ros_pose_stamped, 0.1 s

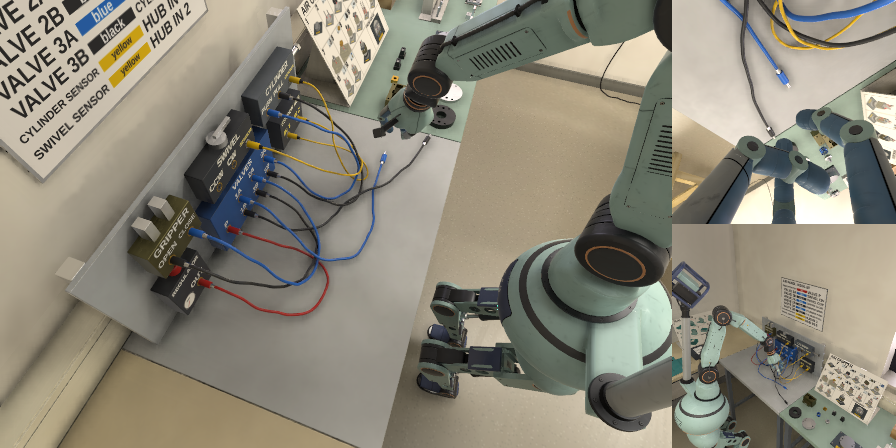R 382 -205 155, 18 -31 -93, 46 -82 36, 31, tips 0 29 102, 18 11 147, -18 10 147. Base. Camera 312 435 787, 17 -49 -86, -94 -34 1
pose: {position: {x: 0.3822, y: -0.2049, z: 0.1549}, orientation: {x: 0.952, y: 0.249, z: 0.047, w: 0.174}}
gripper: {position: 0.0313}
thumb: {thumb_x: 0.0000, thumb_y: 0.0287, thumb_z: 0.1020}
index: {index_x: 0.0184, index_y: 0.0110, index_z: 0.1467}
middle: {middle_x: -0.0181, middle_y: 0.0104, middle_z: 0.1468}
base: {forward: 0.0000, left: 0.0000, turn_left: 0.000}

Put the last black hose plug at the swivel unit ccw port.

pose: {position: {x: 0.3569, y: -0.2383, z: 0.1359}, orientation: {x: 0.969, y: 0.170, z: 0.029, w: 0.175}}
gripper: {position: 0.0312}
thumb: {thumb_x: 0.0000, thumb_y: 0.0286, thumb_z: 0.1019}
index: {index_x: 0.0183, index_y: 0.0109, index_z: 0.1467}
middle: {middle_x: -0.0181, middle_y: 0.0103, middle_z: 0.1469}
base: {forward: -0.0001, left: 0.0000, turn_left: 0.000}
